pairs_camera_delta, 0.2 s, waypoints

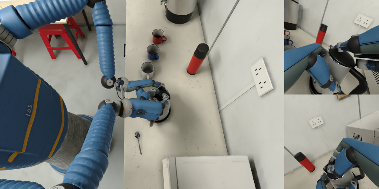R 95 -1 934, 40 -40 83, 86 48 -19, 5, tips 29 53 197, 30 97 199, 11 72 101, -18 69 90. L 89 52 1050, 57 77 30, -72 64 -27, 133, tips 27 5 198, 37 -152 200, 7 -156 199, -22 -152 194. Camera 1102, 0 -39 -92

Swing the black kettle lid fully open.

R: position x=-6 y=+4 z=-34 rotation rx=+9.0 ry=-0.4 rz=-0.6 grip=-5 thumb thumb_x=-1 thumb_y=+12 thumb_z=-3 index index_x=+1 index_y=-10 index_z=-3 middle middle_x=+0 middle_y=+0 middle_z=+0 ring ring_x=+0 ring_y=-1 ring_z=+0 | L: position x=-1 y=-1 z=-1 rotation rx=-0.2 ry=+0.0 rz=+0.0 grip=-14 thumb thumb_x=+0 thumb_y=-15 thumb_z=+2 index index_x=+0 index_y=+7 index_z=+1 middle middle_x=+0 middle_y=+5 middle_z=+0 ring ring_x=+0 ring_y=+2 ring_z=+0
